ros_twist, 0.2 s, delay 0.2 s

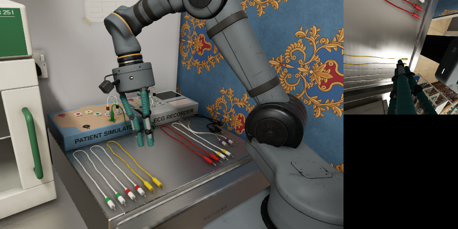R 462 64 98, -34 -4 -94, -53 -82 22, 20. Camera -55 392 451, 72 -56 -41, -60 -80 5

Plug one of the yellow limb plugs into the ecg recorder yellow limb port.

twist: {linear: {x: -0.022, y: 0.007, z: -0.033}, angular: {x: 0.07, y: 0.14, z: 0.08}}
gripper: {position: 0.020}
